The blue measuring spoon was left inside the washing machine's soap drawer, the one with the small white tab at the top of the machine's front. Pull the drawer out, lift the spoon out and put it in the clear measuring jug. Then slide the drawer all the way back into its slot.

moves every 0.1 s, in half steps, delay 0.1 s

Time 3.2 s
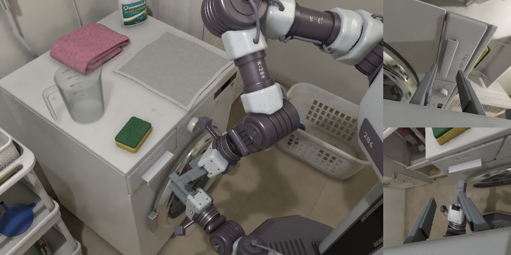C551 R506686360440580503541527587052e525583386 L495714375433499574501400500042e594692289

hold
L503498499
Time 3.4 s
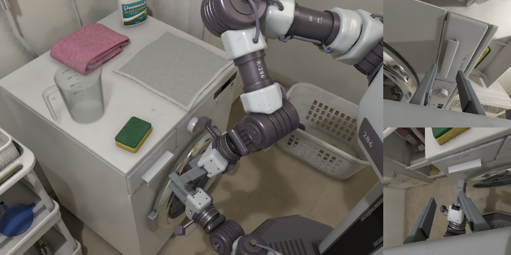C551 R506686360440580503541527587052e525583386 L495714375433500574501400500042e594692289

hold
R504498499 L503498499
R506498500 L503496499
hold
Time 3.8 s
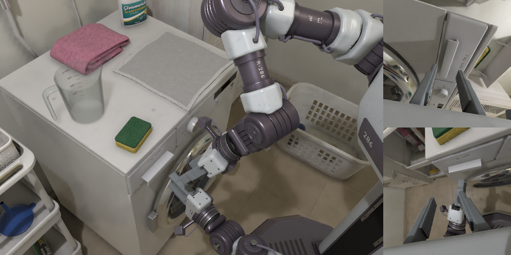C551 R506686360440580503541527587052e525583386 L495714375433500574501400500042e594692289

hold
R503498499 L503498499
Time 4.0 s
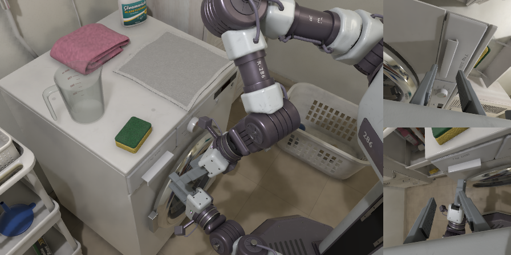C551 R506686360440580503541527587052e525583386 L495714375433500574501400500042e594692289

hold
L499498502
L488498515
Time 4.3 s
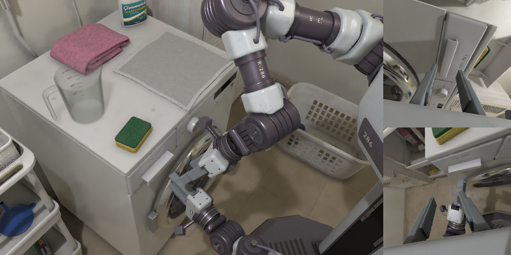C551 R506686360440580503541527587052e525583386 L495714375433500574500400500042e594692289

L475498530
L462500542
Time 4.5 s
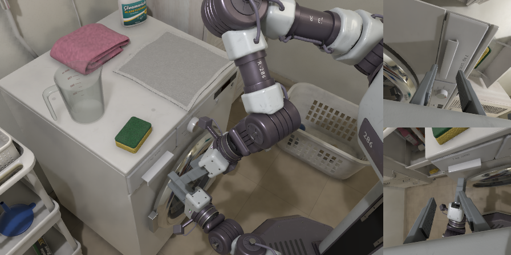C551 R506686360440580503541527587052e525583386 L494714376433500574501400500042e593692290

L460500543
L466498537
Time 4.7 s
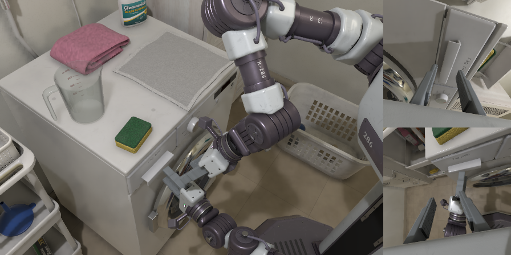C551 R506686360440580503541527587052e525583386 L489715381433499574501400500042e589690294

L476498528
L488498515
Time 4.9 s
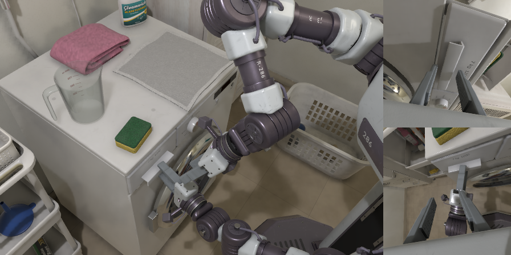C551 R506686360440580503541527587052e525583386 L486715384433499574501400500042e584688299

hold
hold
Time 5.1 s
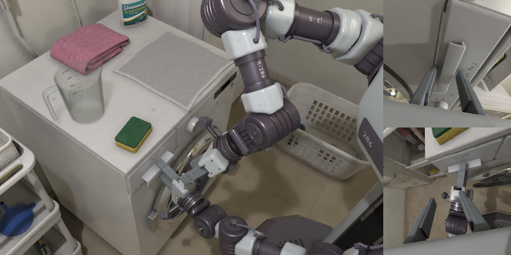C551 R506686360440580503541527587052e525583386 L485714386433499574501400500042e582686301

hold
L503498499501500498460
L503498499501500498460
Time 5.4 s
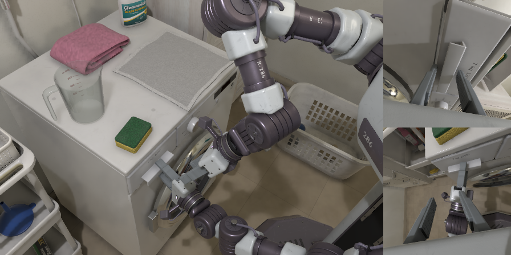C551 R506686360440580503541527587052e525583386 L485715386433500574501400500042e582686301

L503498499500500500460
hold
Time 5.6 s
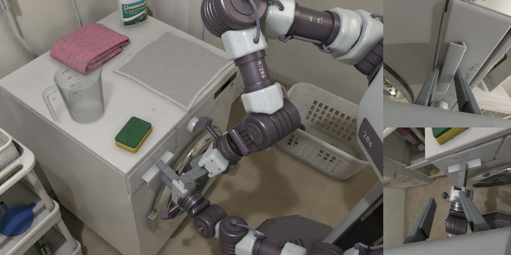C551 R506686360440580503541527587052e525583386 L485715386433500574500400500030e582686301

hold
hold
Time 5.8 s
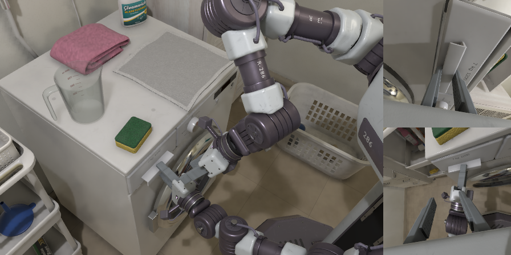C551 R506686360440580503541527587052e525583386 L485715386433500574500400500024e582686301

L508498494
L520498486
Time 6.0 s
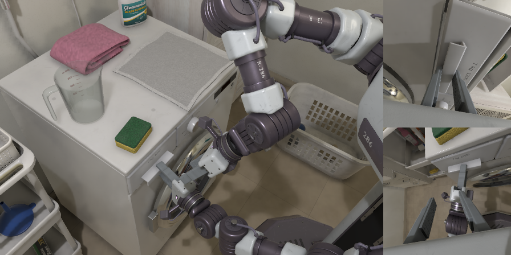C551 R506686360440580503541527587052e525583386 L485715386433500574500400500024e582686301

L539498473
L559498457
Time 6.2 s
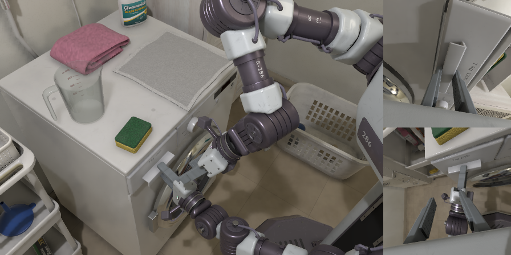C551 R506686360440580503541527587052e525583386 L486715385433500574500400500024e583687300

L574500445
L585500436
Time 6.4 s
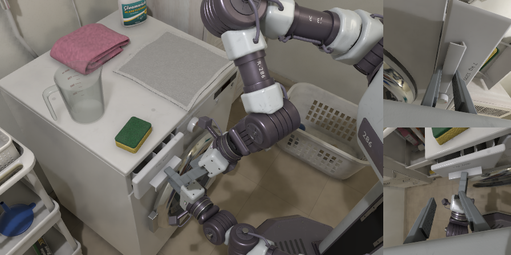C551 R506686360440580503541527587052e525583386 L491715382433500574500400500024e589690295

L594500431
L597500427
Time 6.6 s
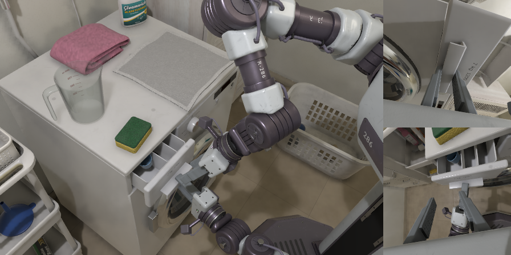C551 R506686360440580503541527587052e525583386 L501715374433500574500400500024e597694288

L594500431
L585500436
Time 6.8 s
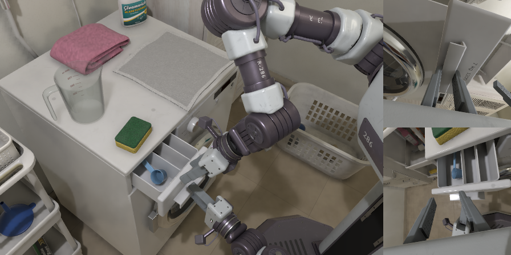C551 R506686360440580503541527587052e525583386 L511715367433500574500400500024e607696281

L569500446
L550500460
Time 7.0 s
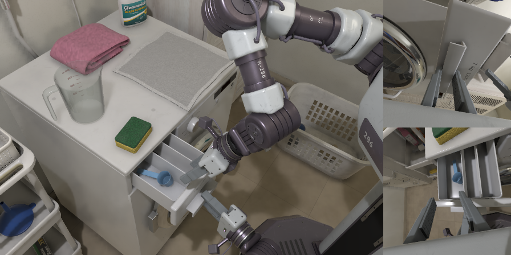C551 R506686360440580503541527587052e525583386 L519715361433500574500400500024e615696274

L527500476
L511500487
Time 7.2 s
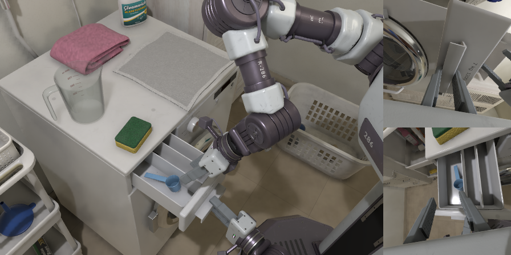C551 R506686360440580503541527587052e525583386 L524714358433500574500400500024e620696270

hold
hold
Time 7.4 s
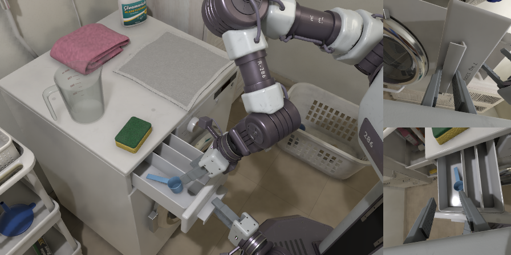C551 R506686360440580503541527587052e525583386 L524714358433500574500400500024e622695269

hold
R497508501502500494471
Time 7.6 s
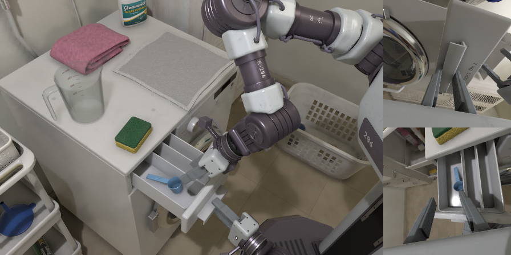C551 R506686360440580503541527587052e525583386 L524714358433500574500400500024e622695268

R493518502505500487500
R488530504508500477500
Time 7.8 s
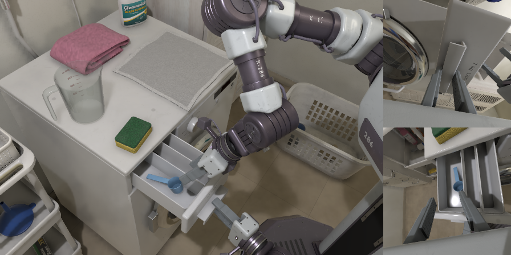C551 R506687360442582504542525587050e524584387 L525714358433500574500400500024e622695268

R484536505510500470500
R481540506510500465500
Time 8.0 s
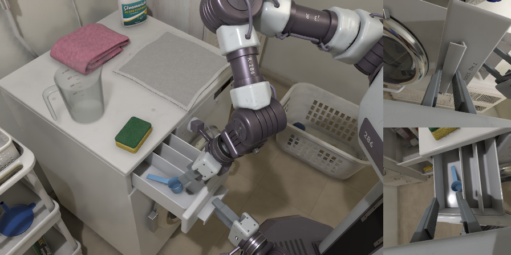C551 R504690361449586507544519588034e524585391 L525714358433500574500400500024e622695268

R481542506510500463500
R481542506510498463500e492540518
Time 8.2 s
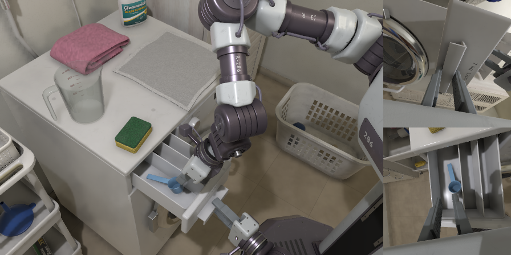C551 R503693361457590509546513588023e523588396 L525714358433500574500400500024e622695268

R484540505510498465500e491548508
R487534506508500469500e492544497
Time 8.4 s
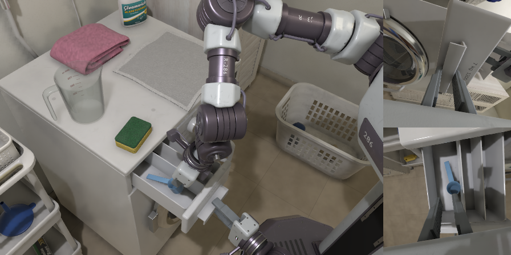C551 R500699362472595513546501589023e522591397 L525714358433500574500400500024e622695268

R492530506507500475500
R494528504505500485500
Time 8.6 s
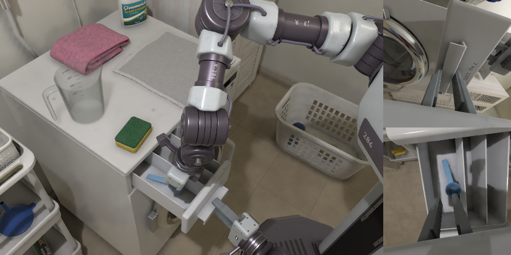C551 R499702362482597516546494588023e521596397 L525714358433500574500400500024e622696268

R494530506503500492500
R494532506
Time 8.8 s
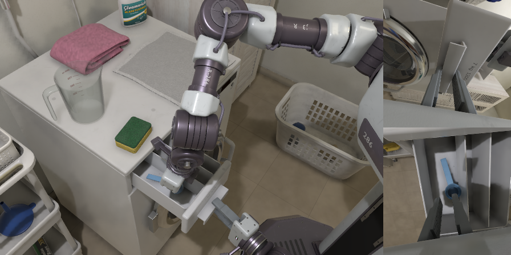C551 R498706363487598518546490588023e521599396 L525714358433500574500400500024e622696268

R494534506
R496536505
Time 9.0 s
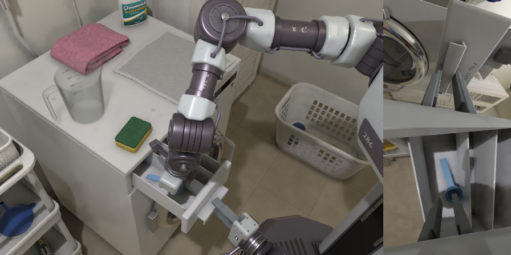C551 R497709364488598518546490588023e521601396 L525714358433500574500400500024e622696268

R496534505e497544508
R498532506
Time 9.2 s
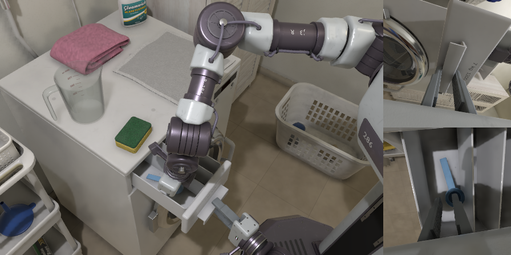C551 R497713364488598518546490588023e520604395 L525714358433500574500400500024e622696268

R498528506
R499516502
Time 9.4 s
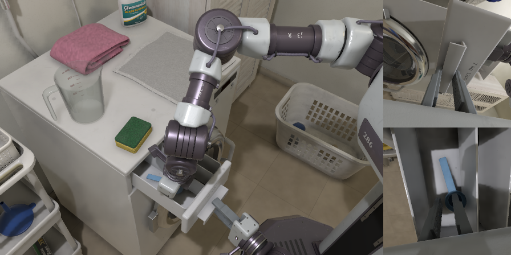C551 R496716365488598518546490588022e520608397 L525714358433500574500400500024e622696268

hold
hold
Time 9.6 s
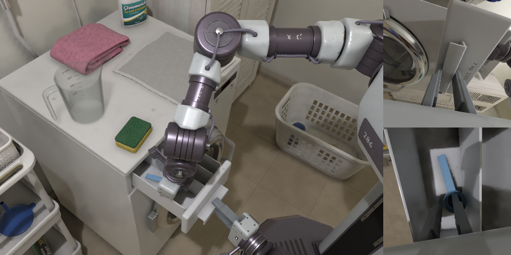C551 R496717365488598518546490588023e520610396 L525714358433500574500400500024e622696268

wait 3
R500498500
hold
R500498500
hold
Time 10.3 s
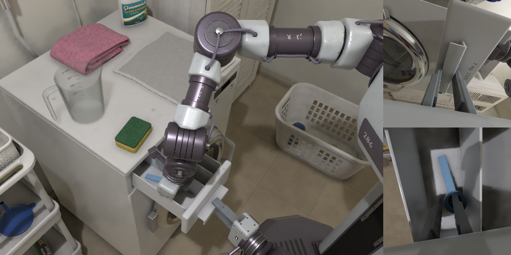C551 R496717365488598518546490588023e520610397 L525714358433500574500400500024e622696268

hold
R502498501500500500477
hold
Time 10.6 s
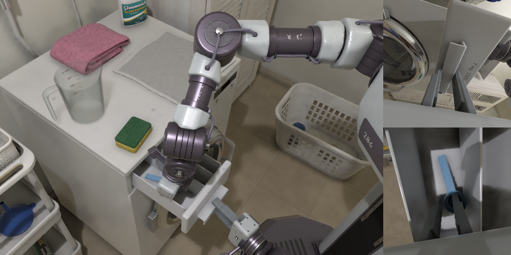C551 R496717365488598518546490588022e520610397 L525714358433500574500400500024e622696268

hold
hold
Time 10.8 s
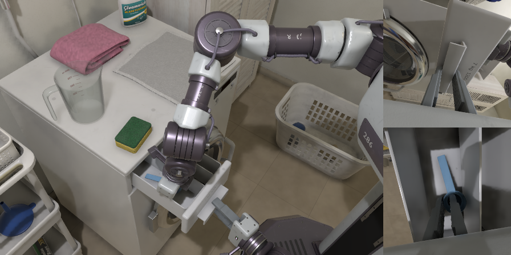C551 R496717365488598517546490588011e520610397 L525714358433500574500400500024e622696268

hold
hold
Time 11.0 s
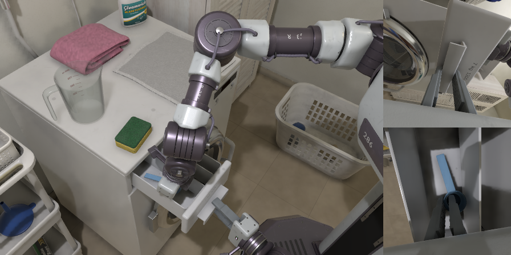C551 R496717365488598518546490588009e520610397 L525714358433500574500400500024e622696268

R501488496
R501468490
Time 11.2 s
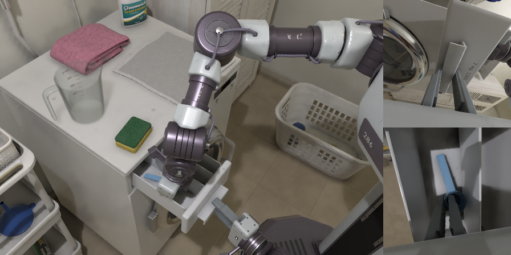C551 R496717365488598518546490588009e520610397 L525714358433500574500400500024e622696268

R505442485
R510426484
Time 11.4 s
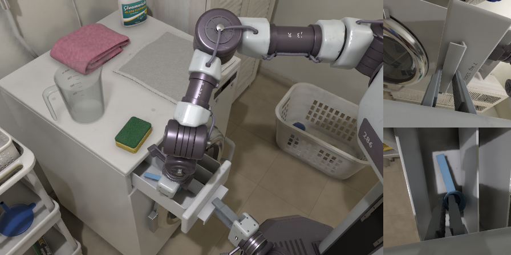C551 R496713364487598517546490588009e520608397 L525714358433500574500400500024e622696268

R510414489
R508406490498504499500e508432507
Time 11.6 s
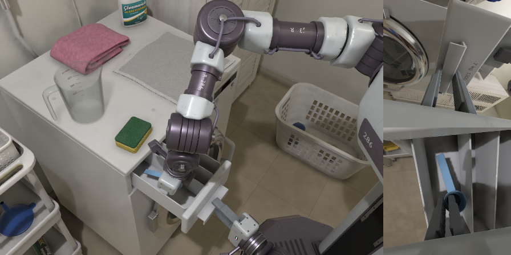C551 R497706363487598517546490588009e520604397 L525714358433500575500400500024e622696268

R501406492491512501500e514418515
R489414494482522502500e515430530
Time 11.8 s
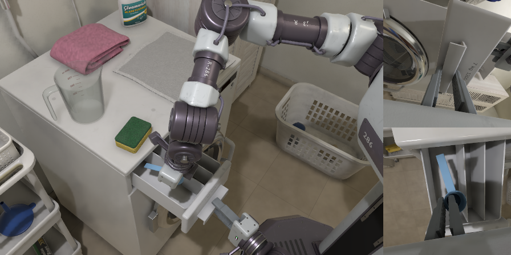C551 R497696362487598516547491588009e521597398 L525714358433500575500400500024e622696268

R480424497478530503500
R472430501476534502500
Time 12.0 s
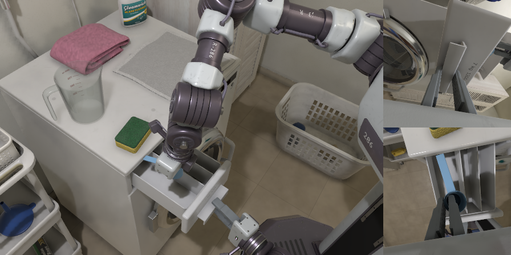C551 R496688361487599511554498584009e523589401 L525714358433500575500400500024e622696268

R468432506477534505500
R467436510477534505500
